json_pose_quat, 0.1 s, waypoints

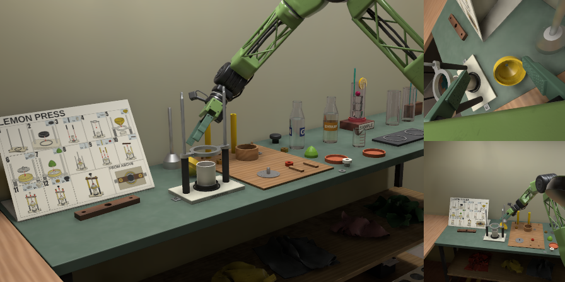R 957 134 121, 31 61 -73, 58 -73 -36, 104. Base. Camera 239 1569 536, 40 -88 -25, -91 -41 -3
{"arm": {"position": [0.957, 0.134, 0.121], "rotation": [0.269, -0.897, -0.250, -0.248], "gripper": 0.104}, "base": [0.000, 0.000, 0.000]}

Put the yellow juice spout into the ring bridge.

{"arm": {"position": [0.958, 0.134, 0.072], "rotation": [0.266, -0.897, -0.251, -0.248]}}
